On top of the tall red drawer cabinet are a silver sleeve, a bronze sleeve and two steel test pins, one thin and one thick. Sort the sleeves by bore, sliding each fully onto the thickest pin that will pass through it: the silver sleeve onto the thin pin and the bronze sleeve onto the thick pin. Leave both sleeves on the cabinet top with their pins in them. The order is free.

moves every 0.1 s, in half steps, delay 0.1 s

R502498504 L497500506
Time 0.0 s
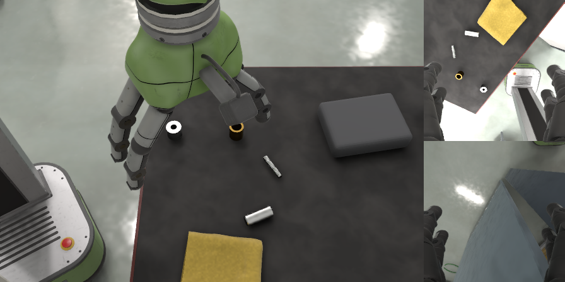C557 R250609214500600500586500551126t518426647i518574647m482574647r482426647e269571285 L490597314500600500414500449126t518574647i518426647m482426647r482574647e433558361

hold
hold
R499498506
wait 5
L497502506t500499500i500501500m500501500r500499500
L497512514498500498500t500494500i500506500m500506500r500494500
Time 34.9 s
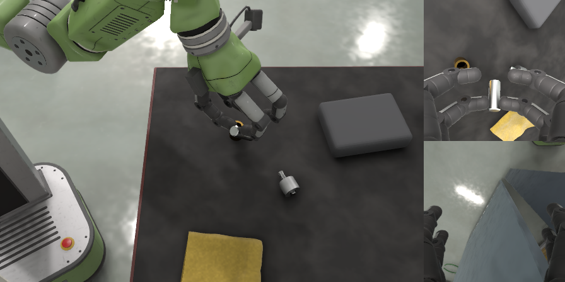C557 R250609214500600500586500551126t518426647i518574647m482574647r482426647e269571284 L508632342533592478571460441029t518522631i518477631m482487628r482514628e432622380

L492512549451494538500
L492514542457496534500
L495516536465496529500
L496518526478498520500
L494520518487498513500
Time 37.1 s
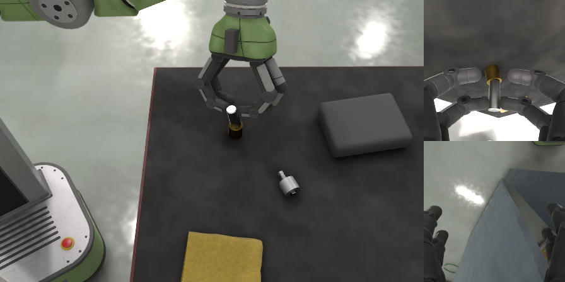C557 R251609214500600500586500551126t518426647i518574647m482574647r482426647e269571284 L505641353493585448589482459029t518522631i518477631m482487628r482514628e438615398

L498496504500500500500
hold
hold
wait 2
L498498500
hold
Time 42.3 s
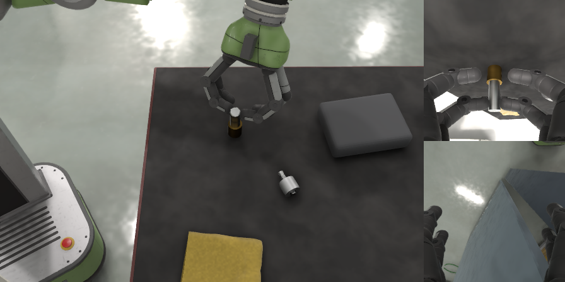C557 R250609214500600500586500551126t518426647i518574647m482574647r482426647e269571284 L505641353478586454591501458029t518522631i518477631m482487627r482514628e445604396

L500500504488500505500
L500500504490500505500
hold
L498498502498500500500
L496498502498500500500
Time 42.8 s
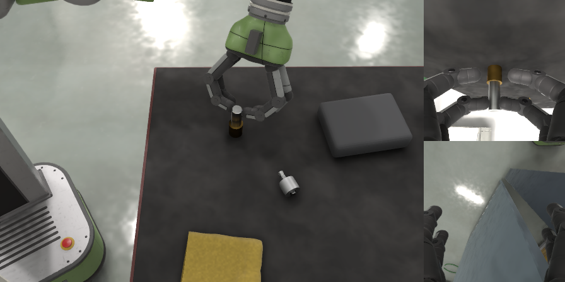C557 R251609214500600500586500551126t518426647i518574647m482574647r482426647e269571284 L505642353474580446591501458029t518522631i518477631m482487627r482514628e446605399

hold
L498498502
hold
Lm500507496r500493496
Lm500502499r500497499
Lm500499500r500501500
hold
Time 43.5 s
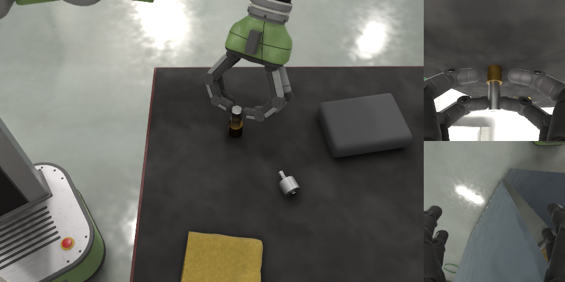C557 R251609214500600500586500551126t518426647i518574647m482574647r482426647e269571284 L505642353474580446591501458029t518522631i518477631m482487627r482514628e446605399

Li500501500
L498496502i500502500m500497501r500504501
L498492502t500499500m500495502r500504502
L498482502m500494502r500504502
L498474504502500498500m500496502r500503502
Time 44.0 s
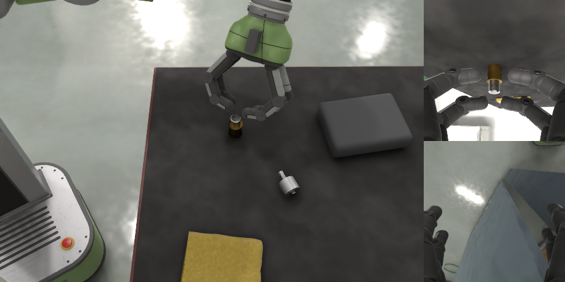C557 R251609214500600500586500551126t518426647i518574647m482574647r482426647e269571284 L505641353474580446591501458028t518522631i518479631m482484628r482517628e446604399

L498472504513500493500t500499500
L498474504521500490500m500499501
L498482502515500491500m500499501
L498492502r500501500
hold
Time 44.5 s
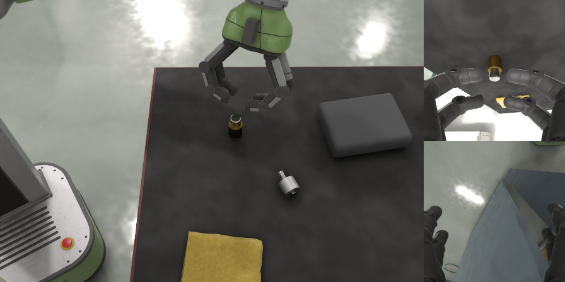C557 R250609214500600500586500551126t518426647i518574647m482574647r482426647e269571284 L505635353479586454591500458026t518521631i518479631m482480630r482520630e445600396

hold
L500500504
hold
hold
L498500502
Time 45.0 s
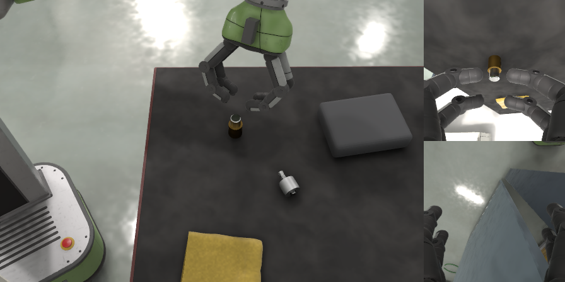C557 R251609214500600500586500551126t518426647i518574647m482574647r482426647e269571284 L505635354479586454591500458026t518521631i518479631m482480631r482520630e445600396

hold
L498500504
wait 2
L498506502508500497500t500505500i500495500m500494500r500506500
L498512502517500491500t500506500i500494500
L498518500523500490500
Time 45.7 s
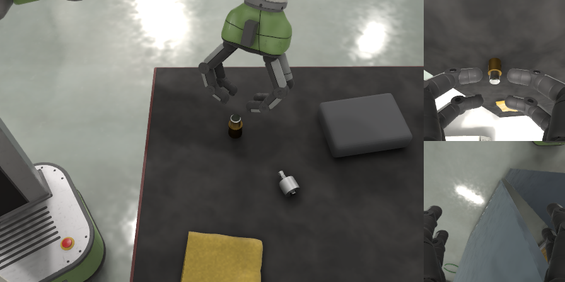C557 R251609214500600500586500551126t518426647i518574647m482574647r482426647e269571284 L505637354480589458591500458030t518523631i518477631m482478631r482523630e445600396

L498520500527500488500m500497500
L498522500529500486500e486512471
L498522502527500486500e484510471
L498522502527500486500e484512473
L498522502525500488500e484514473
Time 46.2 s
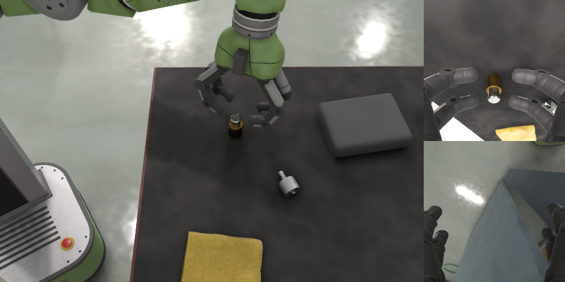C557 R251609214500600500586500551126t518426647i518574647m482574647r482426647e269571284 L506643354491598481591500458037t518527631i518473631m482473631r482526630e441604390

L498522502517500493500
L498520504
L500516502
L500510504
hold
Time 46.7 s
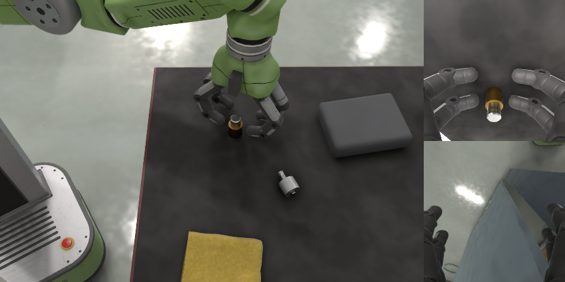C557 R250609214500600500586500551126t518426647i518574647m482574647r482426647e269571284 L506648354495599491591500458038t518527631i518473631m482473631r482526630e439607386

hold
L498498502
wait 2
L500500502
L500500500
L500498498
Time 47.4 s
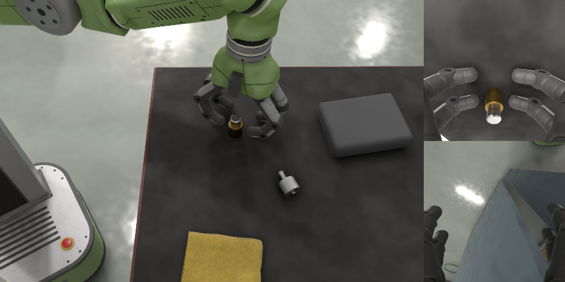C557 R250609214500600500586500551126t518426647i518574647m482574647r482426647e269571284 L506649354495599491591500458038t518527631i518473631m482473631r482526630e439608386

L498498498
hold
L498500502
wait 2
Lm500504502r500496502
hold
Lm500508497r500492497
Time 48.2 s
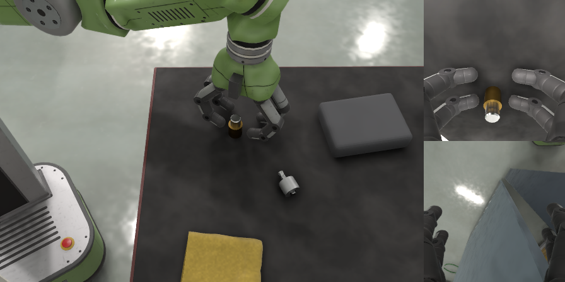C557 R250609214500600500586500551126t518426647i518574647m482574647r482426647e269571284 L506649354495599491591500458038t518527631i518473631m482474631r482526631e439608386

Lm500508497r500492497
Lm500508497r500492497
Lm500507496r500493496
Lm500507496r500493496
Lm500507496r500493496
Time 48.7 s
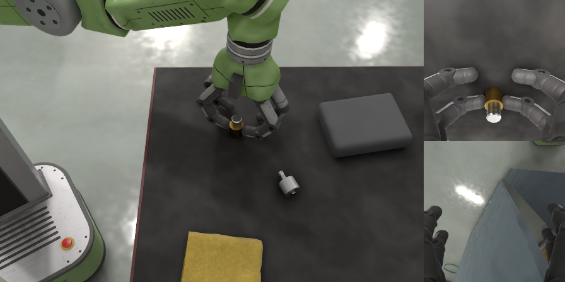C557 R250609214500600500586500551126t518426647i518574647m482574647r482426647e269571284 L506649354495599491591500458037t518527631i518473631m482483629r482517629e439608386

hold
hold
L498494502513500493500
L496492498525500488500e488496471
L495490494536500483500e483492458
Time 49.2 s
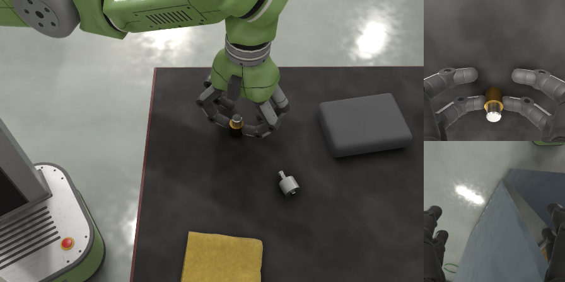C557 R251609214500600500586500551126t518426647i518574647m482574647r482426647e269571284 L506648354498600497591500458037t518527631i518473631m482483628r482517628e439608385

L495488494544500480500e480494450
L493488491550500476500e479500444
L493488491550500476500e477506442
L493490489550506474500
L495492490550512474500
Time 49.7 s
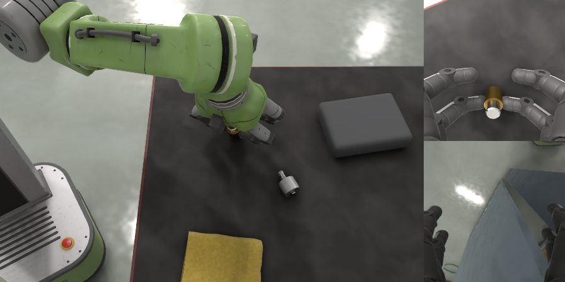C557 R250609213500600500586500551126t518426647i518574647m482574647r482426647e269571284 L505645352517591537591500458037t518527631i518473631m482483628r482516628e433607372

L493494489546514476500
L493498491540512479500
L493500491532512483500
L495500494525512484500
L494502496521512486500
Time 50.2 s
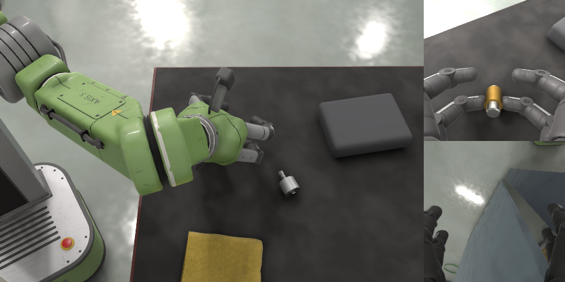C557 R250609214500600500586500551126t518426647i518574647m482574647r482426647e269571285 L504644350539567563585500447037t518527631i518473631m482483628r482516628e425618363

L494502496519512488500
L494504496515512489500
L494504497511510491500
L496506500506508495500
L498504502502506498500
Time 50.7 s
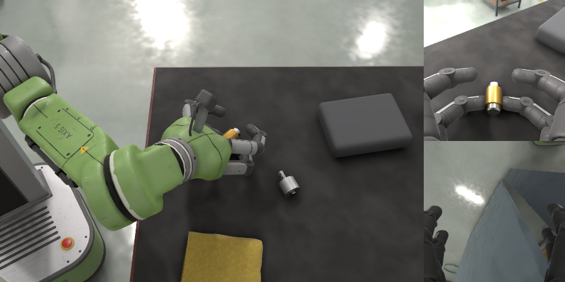C557 R250609214500600500586500551126t518426647i518574647m482574647r482426647e269571285 L503644348552553567579500439037t518527631i518473631m482484628r482516628e419626362

L500502504500504500500
hold
hold
hold
hold
hold
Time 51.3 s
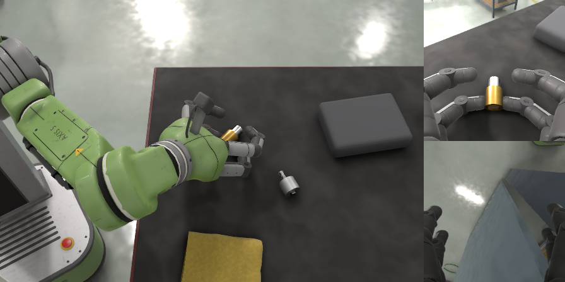C557 R250609214500600500586500551126t518426647i518574647m482574647r482426647e269571285 L503645348554553566578500437037t518527631i518473631m482484628r482516628e418628362

L502500504
hold
hold
hold
L502496500502502498500
L503494494504504496500
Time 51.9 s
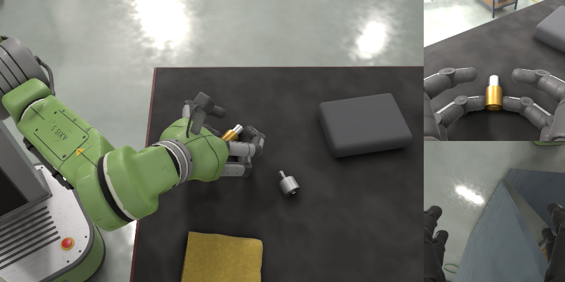C557 R250609214500600500586500551126t518426647i518574647m482574647r482426647e269571285 L503645348554553566578500437037t518527631i518473631m482484628r482516628e418628362

L503494486504506494500
L506496478504510496500
L509498467502514498500
L514500459500518498500
L516500453500520500500
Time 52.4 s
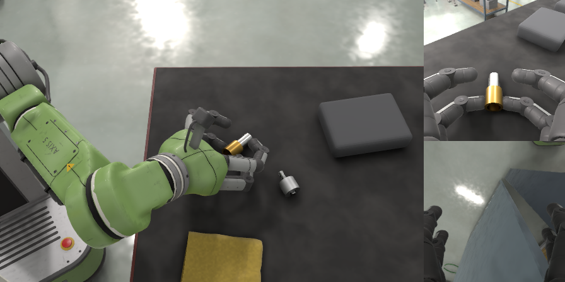C557 R250609214500600500586500551126t518426647i518574647m482574647r482426647e269571285 L505644341561549563572500430037t518527631i518473631m482484628r482516628e417627360

L516500451500522500500
L514496449498524500500
L514500451498524500500
L514500457498520502500
L511500463498516504500
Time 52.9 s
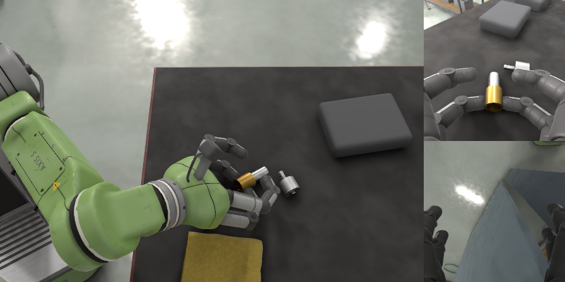C557 R250609214500600500586500551126t518426647i518574647m482574647r482426647e269571285 L510644327572549549556500417037t518527631i518473631m482484628r482516628e417625356

L508500473498514504500
L508502481496510504500
L505502490496506504500
L504502498498504504500
L502502502
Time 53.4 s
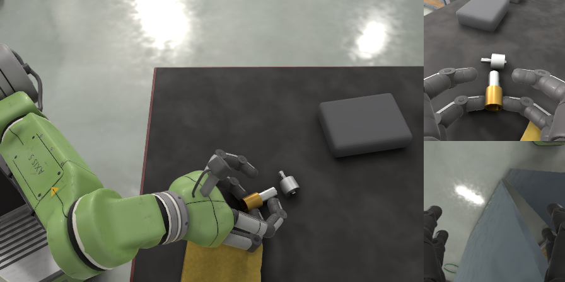C557 R250609214500600500586500551126t518426647i518574647m482574647r482426647e269571285 L511645320574552542549500413037t518527631i518473631m482484628r482516628e417622354

hold
L500500504498500500500
hold
hold
Lm500504498r500496498
L500498504m500502499r500498499
